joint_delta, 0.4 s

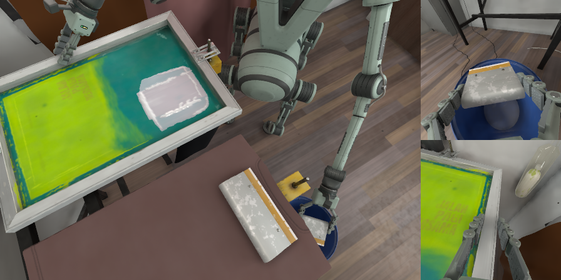R joints -3 52 34 113 -154 87 34, 493 -653 780, 54 -55 -64, -71 -70 0, 32. L joints 34 22 -46 31 -148 -1 17, 743 336 332, 82 -3 -57, -3 -100 0, 109. Torso joints 188. Camera 863 -73 1332, -36 -10 -93, -26 97 0

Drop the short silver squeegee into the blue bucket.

R501500496497502501500468 L507502480496507497509507
